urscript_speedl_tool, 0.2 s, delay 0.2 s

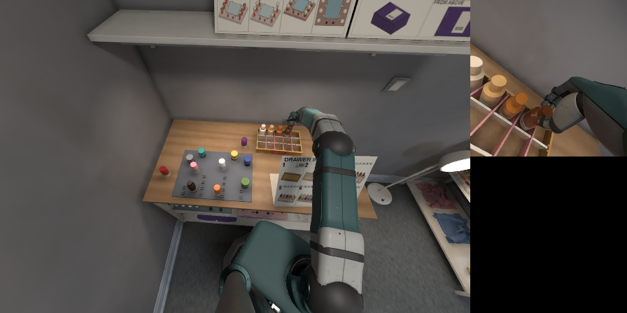R 343 731 679, 2 100 1, 17 -1 98, 18, tips 15 29 124, 24 62 125, 6 62 126. Base. Head 35 58. Camera 850, 0 85 53, 100 0 0

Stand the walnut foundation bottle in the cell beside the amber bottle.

speedl(in_tool([-0.001, 0.001, 0.016, 0.00, 0.00, 0.00]), a=5)
rq_move(247)
set_thumb([0.000, 0.000, 0.000])
set_index([0.000, 0.000, 0.000])
set_middle([0.000, 0.000, 0.000])
set_base([0.000, 0.000, 0.00])
set_head([0.00, 0.00])
